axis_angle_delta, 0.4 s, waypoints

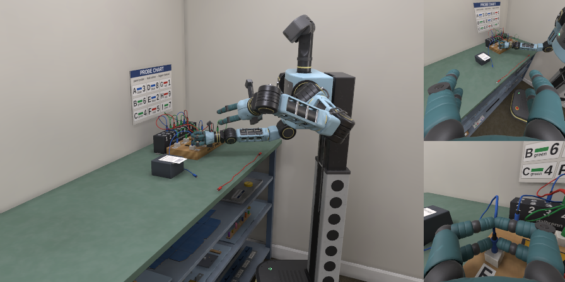R 580 -256 101, 99 8 -6, 8 -100 -1, 0, tips 18 -5 108, 19 6 108, -19 10 107, -19 -10 107. L 361 461 392, 31 -86 -40, -94 -34 0, 112, tips 19 66 131, 19 -66 131, -19 -66 131, -19 66 131. Base. Camera 443 1759 685, 1 -96 -28, -100 -1 0

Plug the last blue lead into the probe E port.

right position: 0.1 0.0 0.0; rotation: -0.17 -0.98 -0.04 0.2; gripper: 0.5; thumb: 0.0 -0.9 0.1; index: 0.0 0.8 0.0; middle: 0.0 0.4 0.1; ring: 0.0 -0.5 0.1
left position: 0.0 0.0 0.0; thumb: 0.0 0.0 0.0
base: 0.0 0.0 0.0
